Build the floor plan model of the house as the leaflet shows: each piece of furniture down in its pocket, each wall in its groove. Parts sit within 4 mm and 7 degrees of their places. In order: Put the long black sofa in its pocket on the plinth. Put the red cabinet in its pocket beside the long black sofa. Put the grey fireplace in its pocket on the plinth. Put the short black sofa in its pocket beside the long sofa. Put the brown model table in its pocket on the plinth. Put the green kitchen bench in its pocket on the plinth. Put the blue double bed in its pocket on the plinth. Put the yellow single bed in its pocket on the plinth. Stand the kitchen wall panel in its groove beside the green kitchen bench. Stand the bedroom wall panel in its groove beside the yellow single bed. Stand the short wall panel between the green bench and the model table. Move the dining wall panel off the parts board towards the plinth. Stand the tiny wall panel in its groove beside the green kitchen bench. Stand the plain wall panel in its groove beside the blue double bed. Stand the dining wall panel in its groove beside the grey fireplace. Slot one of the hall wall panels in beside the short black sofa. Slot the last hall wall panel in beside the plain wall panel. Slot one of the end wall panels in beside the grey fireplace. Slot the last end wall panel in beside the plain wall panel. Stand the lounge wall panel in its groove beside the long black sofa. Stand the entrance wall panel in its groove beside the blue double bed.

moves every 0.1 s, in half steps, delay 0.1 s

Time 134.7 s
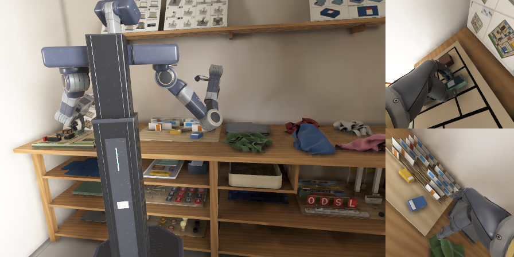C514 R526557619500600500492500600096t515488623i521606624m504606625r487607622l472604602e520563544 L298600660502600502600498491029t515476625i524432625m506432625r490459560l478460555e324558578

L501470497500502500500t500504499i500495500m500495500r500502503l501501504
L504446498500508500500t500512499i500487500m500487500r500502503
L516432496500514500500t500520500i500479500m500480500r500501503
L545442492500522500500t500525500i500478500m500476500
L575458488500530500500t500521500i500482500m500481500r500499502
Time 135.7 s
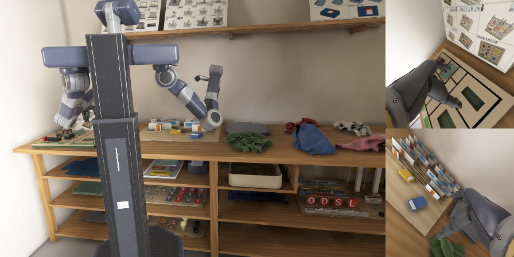C514 R526557619500600500492500600096t515488623i521606624m504606625r487607622l472604602e520563544 L330584656502600501587499450092t515507624i524399625m506400626r490460566l479461559e326562574

L600500483499536498500e517512498
L600500483500538500500e518510500
L600500483500536500500e518508504
L598498484500536500500e519506510
L598500484500536500500e518504513
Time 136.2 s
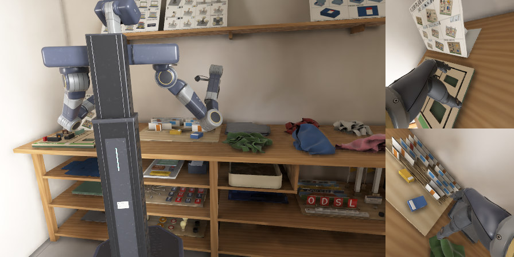C514 R526557619500600500492500600096t515488623i521606624m504606625r487607622l472604602e520563544 L356584652502600500567499425092t515507624i524399625m506400626r490460566l479461559e330565574

L600500483499536498500e520500517
L600498483499536498500e521498518
L600498483500536500500e523496522
L598498484500536500500e524496524
L598500484502538499500e527494524
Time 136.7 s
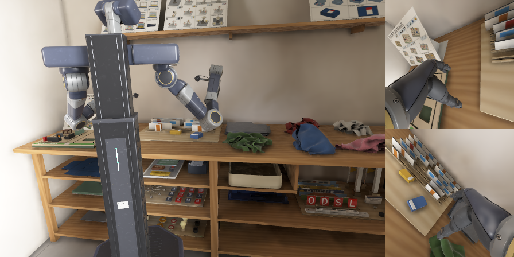C514 R526557619500600500492500600096t515488623i521606624m504606625r487607622l472604602e520563544 L384584647501600499537499407092t515507624i524399625m506400626r490460566l479461559e336565579

L598500484502536499500e528492528
L600498483500536500500e532488531
L600498483500536500500e535486531
L597498483501536497500e537486530
L597498483502536499500e538484530
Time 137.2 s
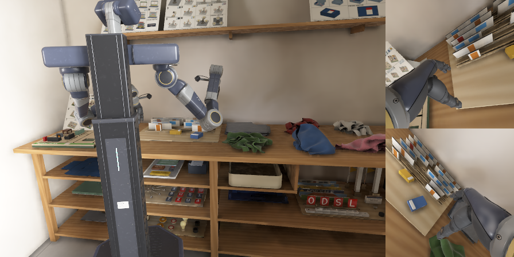C514 R526557619500600500492500600096t515488623i521606624m504606625r487607622l472604602e520563544 L412584643500600499502499400092t515507624i524399625m506400626r490460566l479461559e344562587

L598498484500536500500e543482529
L600498483500536500500e546480528
L600500483501532497500e551480527
L597502483501528497500e553480524
L587506485502528499500
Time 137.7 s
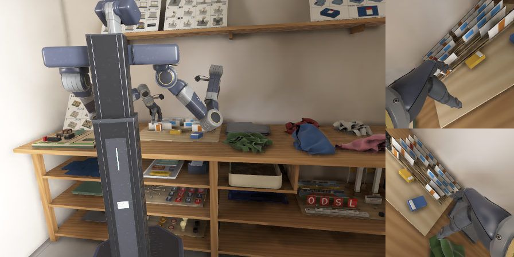C514 R526557619500600500492500600096t515488623i521606624m504606625r487607622l472604602e520563544 L441584639500600499469499405092t515507624i524399625m506400626r490460566l479461559e357556595

L570512488502528499500
L539514493501520497500
L512510498501512497500
hold
L496502497500502500500
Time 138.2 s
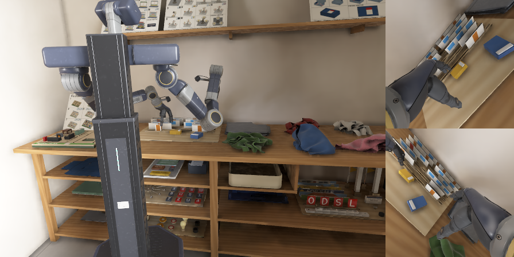C514 R526557619500600500492500600096t515488623i521606624m504606625r487607622l472604602e520563544 L454587637500600500451500413092t515507624i524399625m506400626r490460566l479461559e366554597

hold
hold
L499498498
hold
L496498497
hold
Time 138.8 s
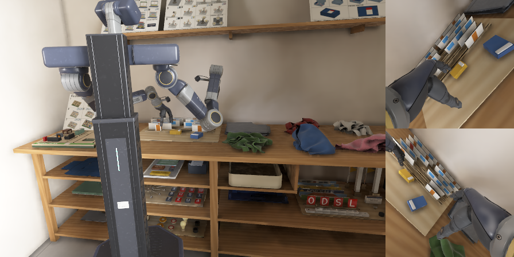C514 R526557619500600500492500600096t515488623i521606624m504606625r487607622l472604602e520563544 L454587637500600499451500413092t515507624i524399625m506400626r490460566l479461559e366554597

hold
hold
B499496500
B496487500
L501498497 B493475500
B490464500
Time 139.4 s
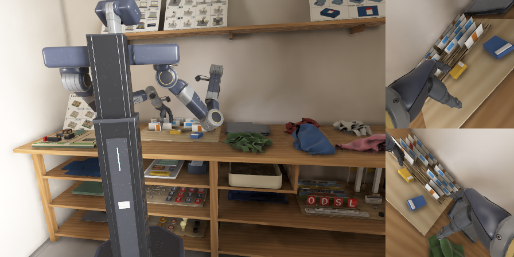C514 R527557619500600500492500600096t515488623i521606624m504606625r487607622l472604602e523563543 L455587636501600499451500413092t515507624i524399625m506400626r490460566l479461559e368554597

B488455500
B486449500
B485447499
B486448499
B487452500
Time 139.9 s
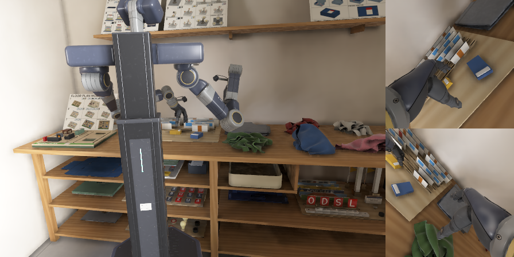C514 R554557613500600500492500600096t515488623i521606624m504606625r487607622l472604602e548563538 L482587631500600499451499413092t515507624i524399625m506400626r490460566l479461559e394554592

B489459500
B491468500
B494480500
B498492500
hold
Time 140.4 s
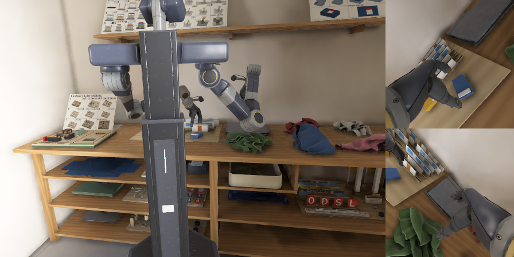C514 R576558609499600500492500600096t515488623i521606624m504606625r487607622l472604602e570563534 L504587627500600500451499413092t515507624i524399625m506400626r490460566l479461559e414554588

hold
hold
hold
hold
hold
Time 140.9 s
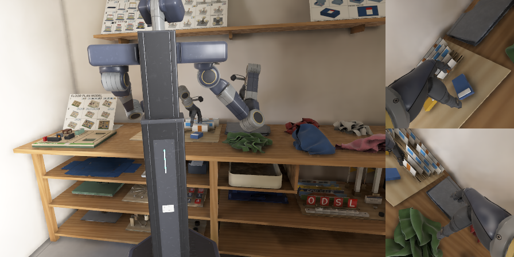C514 R575557610500600500492500600096t515488623i521606624m504606625r487607622l472604602e569563534 L503587627500600499451500413092t515507624i524399625m506400626r490460566l479461559e414554588

hold
hold
hold
L501524502
L501548506502498499500
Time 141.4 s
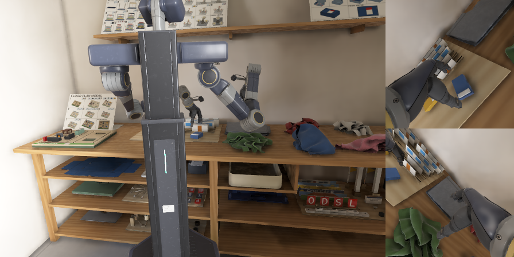C514 R575557610500600500492500600096t515488623i521606624m504606625r487607622l472604602e570563534 L503587627500600499451500413092t515507624i524399625m506400626r490460566l479461559e414554588

L499556503
L498552501
L497544499
L498534496
L497526499
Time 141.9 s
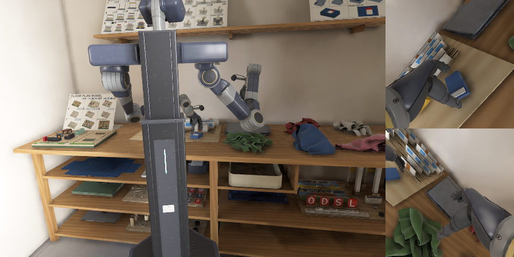C514 R575557610500600500492500600096t515488623i521606624m504606625r487607622l472604602e570563534 L503601629500600500452500412092t515507624i524399625m506400626r490460566l479461559e414559584

L499518498
L499508498
hold
hold
Lt500496500i500504500m500504500
Lt500495500i500505500
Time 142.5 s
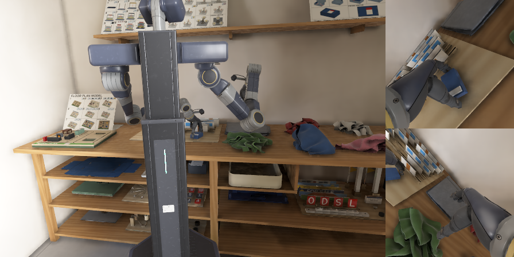C514 R575557610500600500492500600096t515488623i521606624m504606625r487607622l472604602e570563534 L503605629500600500452500412090t515506624i524400626m506401626r490460566l479461559e414561583

Lt500495500m500504500
Lt500496500i500504500m500505500
Lt500495500i500504500
Li500504500m500505500
Lt500496500i500504500m500505500
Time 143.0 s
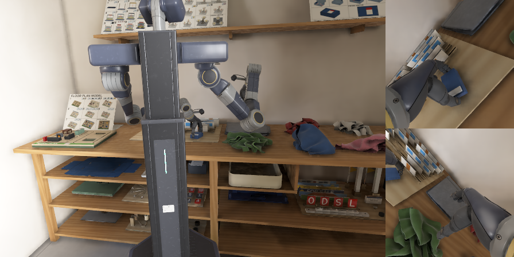C514 R575557610500600500492500600096t515488623i521606624m504606625r487607622l472604602e570563534 L503605629500600500452500412076t515499624i524407625m506408626r490460566l479461559e414561583

Lt500499500i499500500m500500499
Lt500491501i500503501m500503500r500500499l500500499
Lt501481500i499507500m500507499r500500497l501500497
Lt501476499i500511500m500511499
Lt501478499r500500497
Lt501478499i499512500m500512499r500500497l501499497
hold
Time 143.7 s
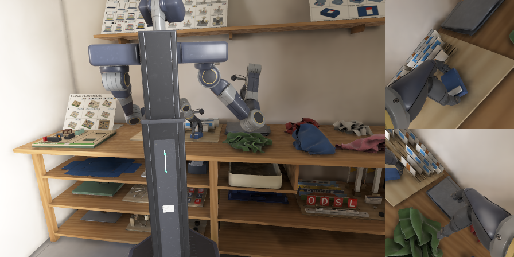C514 R575557610500600500492500600096t515488623i521606624m504606625r487607622l472604602e570563534 L503605629500600500452500412073t515496625i524408625m506409625r490460562l479461556e414561583

Lr500500497
L497496499r500499497l500500498e499492507
L497482499
L499464498
L498438496r500499498l500499499
